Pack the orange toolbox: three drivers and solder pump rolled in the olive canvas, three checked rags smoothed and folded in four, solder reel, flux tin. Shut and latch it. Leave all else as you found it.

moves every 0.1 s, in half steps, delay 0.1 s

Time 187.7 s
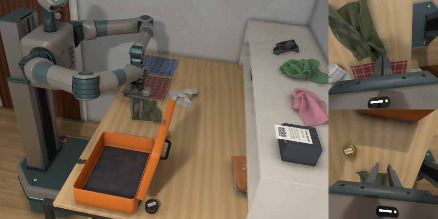C535 R483752587500600500402500520033e437666519 L478760655499600500402499519003e485684739

hold
hold
hold
hold
hold
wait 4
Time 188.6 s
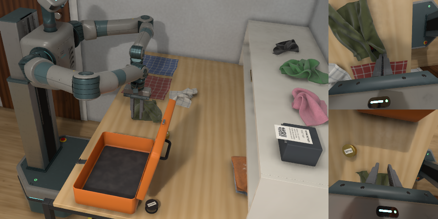C535 R483752587500600500402500520033e437666519 L478760655499600500402499519003e485684739

hold
hold
hold
hold
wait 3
R498500505500500500495
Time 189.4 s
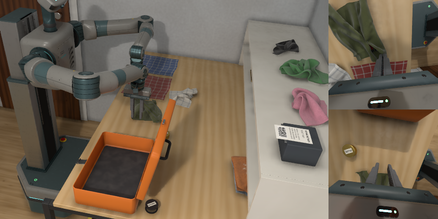C535 R483752587500600500402500520033e437666519 L478760655499600500402499519003e485684739

R497504511
R494508523
R493514533
R492516545
R492520552
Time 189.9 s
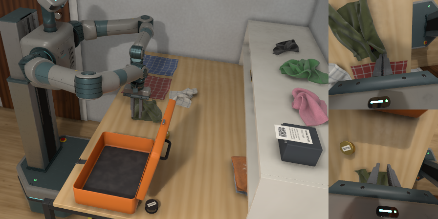C535 R482755592499600500402499520028e440667522 L478760655499600500402499519003e485684739

R491522555
R491524555e532508538
R492524548
R494524540
R496524530
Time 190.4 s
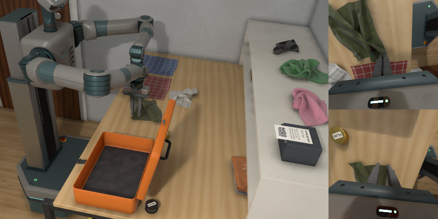C535 R481761604499600499402499520028e446669530 L478760655499600500402499519003e485684739

R497524520501500497500
R499518510
R498512505
R499506503
hold
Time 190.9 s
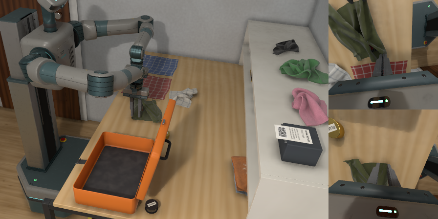C535 R481764606500600500402500519028e448671532 L478760655499600500402499519003e485684739

hold
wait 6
R498502501
R498508501
R497512499
R497512499
